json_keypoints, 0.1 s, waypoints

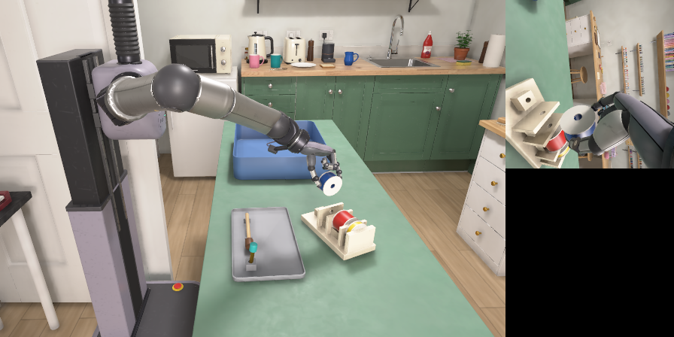R 594 -223 159, 31 -42 -85, 91 38 15, 34, tips 12 8 104, 12 71 105, 5 38 52, -9 36 47. Base. Camera 385 -1049 583, 1 90 -43, 100 -2 -1
{"arm": {"points": [557.1, -173.2, 262.0, 569.8, -233.5, 155.5, 618.9, -213.1, 163.4], "thumb": [12.2, 8.1, 104.4], "index": [12.5, 70.8, 105.3], "middle": [5.4, 38.0, 52.5], "ring": [-9.1, 36.0, 46.9]}, "base": [0.0, 0.0, 0.000]}

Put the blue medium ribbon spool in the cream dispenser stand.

{"arm": {"points": [573.8, -158.0, 243.0, 591.5, -234.9, 150.6, 627.0, -219.4, 152.6], "thumb": [13.0, 24.3, 102.5], "index": [13.9, 54.7, 103.5], "middle": [5.4, 38.0, 52.4], "ring": [-9.1, 36.1, 46.9]}, "base": [-0.1, 0.0, 0.000]}
